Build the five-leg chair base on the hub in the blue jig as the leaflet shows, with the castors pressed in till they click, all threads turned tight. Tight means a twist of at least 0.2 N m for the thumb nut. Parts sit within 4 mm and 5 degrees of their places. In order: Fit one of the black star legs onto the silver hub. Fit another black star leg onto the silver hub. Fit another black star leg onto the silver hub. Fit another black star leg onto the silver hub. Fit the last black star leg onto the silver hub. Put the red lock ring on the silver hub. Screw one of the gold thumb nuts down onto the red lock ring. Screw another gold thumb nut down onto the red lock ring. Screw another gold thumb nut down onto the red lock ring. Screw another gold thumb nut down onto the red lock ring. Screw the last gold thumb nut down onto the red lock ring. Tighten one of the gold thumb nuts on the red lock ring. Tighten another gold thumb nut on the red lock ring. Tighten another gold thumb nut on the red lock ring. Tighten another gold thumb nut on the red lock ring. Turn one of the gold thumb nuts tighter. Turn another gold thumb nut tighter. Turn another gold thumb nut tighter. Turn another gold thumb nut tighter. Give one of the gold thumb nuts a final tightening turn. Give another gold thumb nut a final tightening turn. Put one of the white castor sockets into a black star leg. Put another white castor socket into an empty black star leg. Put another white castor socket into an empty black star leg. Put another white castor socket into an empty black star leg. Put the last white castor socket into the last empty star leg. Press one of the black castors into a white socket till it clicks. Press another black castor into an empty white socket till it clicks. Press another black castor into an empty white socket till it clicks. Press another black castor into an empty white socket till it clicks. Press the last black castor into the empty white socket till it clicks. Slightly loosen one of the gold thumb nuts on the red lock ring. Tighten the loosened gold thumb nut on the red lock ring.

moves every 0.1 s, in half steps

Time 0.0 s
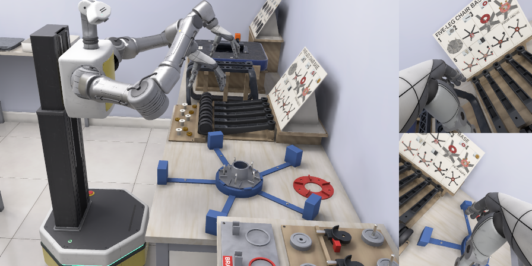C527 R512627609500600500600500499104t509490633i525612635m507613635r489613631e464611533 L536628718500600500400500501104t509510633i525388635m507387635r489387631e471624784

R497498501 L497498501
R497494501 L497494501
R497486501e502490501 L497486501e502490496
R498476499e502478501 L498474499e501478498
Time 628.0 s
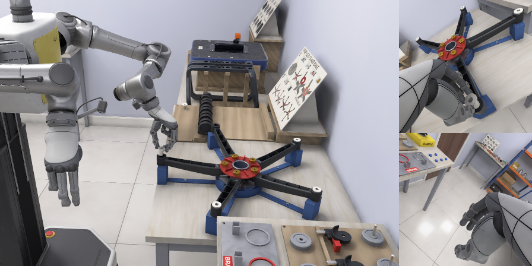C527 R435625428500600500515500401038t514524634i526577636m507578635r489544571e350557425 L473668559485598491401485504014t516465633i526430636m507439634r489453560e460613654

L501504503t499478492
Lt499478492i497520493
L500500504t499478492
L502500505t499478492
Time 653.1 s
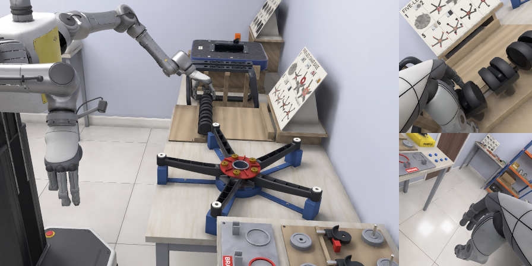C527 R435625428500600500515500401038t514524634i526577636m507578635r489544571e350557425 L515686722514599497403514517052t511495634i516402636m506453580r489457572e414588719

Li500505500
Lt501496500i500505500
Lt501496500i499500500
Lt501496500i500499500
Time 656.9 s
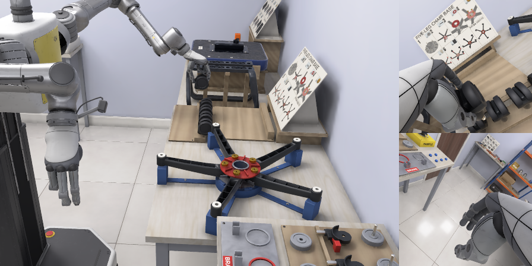C527 R435625428500600500515500401038t514524634i526577636m507578635r489544571e351557425 L507650686510599500401510501028t514478634i515416635m507452568r489453560e406560720

L472498393500488504500t503460486e538504485
L474498394500488504500t503460486e548508479
L473500396500488504500t503460486e556504474
L474500394498486504500t503460486e564504467
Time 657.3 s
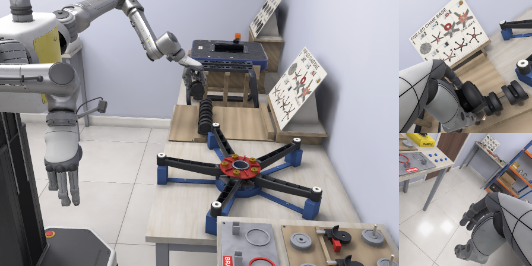C527 R435625428500600500515500401038t514524634i526577636m507578635r489544571e350557425 L501650663508600501401508492028t514478634i515416635m507452568r489453560e415561716

L474498394498486504500t503460486e572504457
L474498394500488504500t503460486
L474498394500488504500t503460486
L474498394500488504500t502460486e580506437
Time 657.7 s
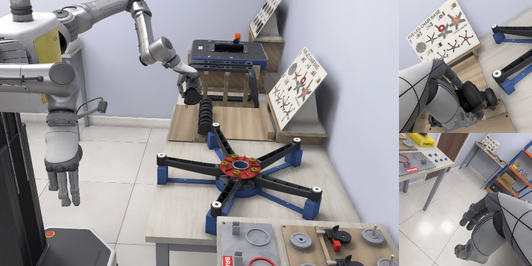C527 R435625428500600500515500401038t514524634i526577636m507578635r489544571e351557425 L496650640505600501402505481028t514478634i515416635m507452568r489453560e430563706

L474498394500488504500t502460486e582502426
L475498397500488504500t502460486e580502414
L473498396501488503500t502460486e576504412
L473496396499488502500t502460486e571506404
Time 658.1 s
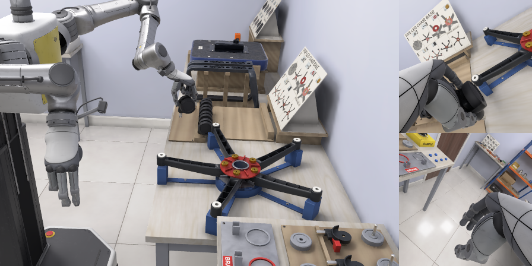C527 R435625428500600500515500401038t514524634i526577636m507578635r489544571e350557425 L491650617503600501404503472028t514478634i515416635m507452568r489453560e447564689

L473498396498486504500t502460486e566506397
L475498397500486504500t502460486i506538488e560508391
L475498397500488504500t501460486e551506391
L474496399498488504500t501460486e541506388
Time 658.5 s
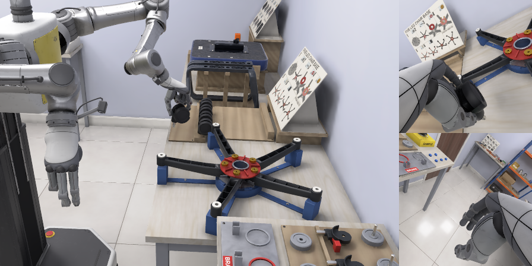C527 R435625428500600500515500401038t514524634i526577636m507578635r489544571e350557425 L486650594500600500407500463028t514478634i515416635m507452568r489453560e460565667

L472498398498488504500t501460486e535508391
L474498399498488504500t501460486e527512385
L475498400499488502500t501460486e520512392
L478504412499490502500t501460486e513516402
